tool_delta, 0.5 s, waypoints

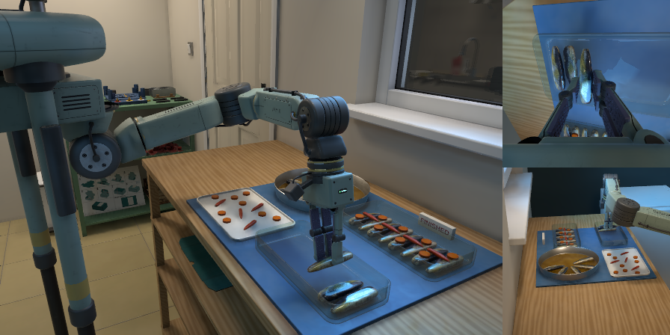R 147 378 601, 10 98 -18, -46 21 86, 22. Base. Camera 451, 0 34 94, 100 0 0

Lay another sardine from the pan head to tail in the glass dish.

R501499531500500500499 B500500500
